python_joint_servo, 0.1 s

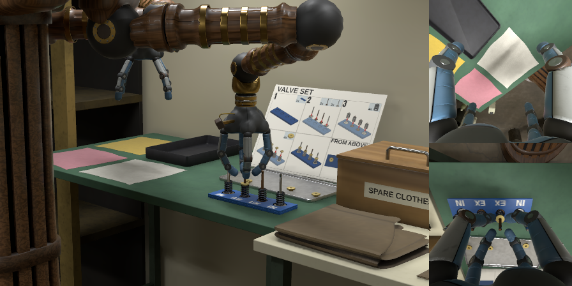R joints 65 94 -109 131 81 -74 22, 502 -290 928, 0 0 -100, 71 70 0, 36, tips 0 -28 179, 28 0 178, 0 27 179, -28 0 179. L joints -61 91 82 119 -94 -96 31, 587 199 1094, 0 0 -100, 0 -100 0, 195, tips 0 110 179, 110 0 179, 0 -110 179, -110 0 179. Torso joints 342. Base. Camera -951 -1441 1377, 74 64 -20, 66 -75 0
right.servo_j([1.139, 1.644, -1.895, 2.286, 1.405, -1.283, 0.381])
right.gripper.move(0.036)
right.move_thumb(0.000, -0.028, 0.179)
right.move_index(0.028, 0.000, 0.178)
right.move_middle(0.000, 0.027, 0.179)
right.move_ring(-0.028, 0.000, 0.179)
left.servo_j([-1.056, 1.584, 1.438, 2.085, -1.642, -1.682, 0.533])
left.gripper.move(0.195)
left.move_thumb(0.000, 0.110, 0.179)
left.move_index(0.110, 0.000, 0.179)
left.move_middle(0.000, -0.110, 0.179)
left.move_ring(-0.110, 0.000, 0.179)
torso.move(0.342)
base.move(0.000, 0.000, 0.000)

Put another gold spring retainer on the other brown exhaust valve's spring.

right.servo_j([1.145, 1.683, -1.851, 2.297, 1.465, -1.292, 0.372])
right.move_thumb(0.000, -0.029, 0.179)
right.move_middle(0.000, 0.028, 0.179)
left.servo_j([-1.056, 1.583, 1.439, 2.085, -1.640, -1.682, 0.533])
